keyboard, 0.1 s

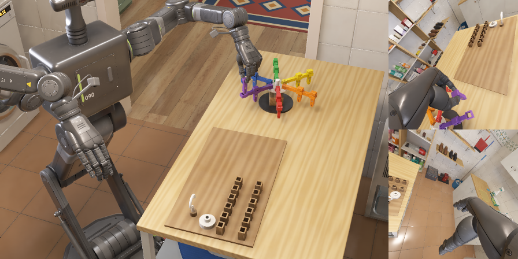R -291 973 1074, 0 100 0, 68 0 -73, 96, tips 15 -12 123, 21 106 124, 4 106 125, -13 107 122, -28 104 102. L 152 1146 1702, -2 100 -1, -49 0 87, 5, tips 15 -32 124, 16 -59 126, 6 -45 63, -10 -42 56, -22 -42 51. Base. Camera 1352, -2 63 78, 100 3 0

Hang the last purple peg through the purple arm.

L> d1 f1 w13 e1 x5
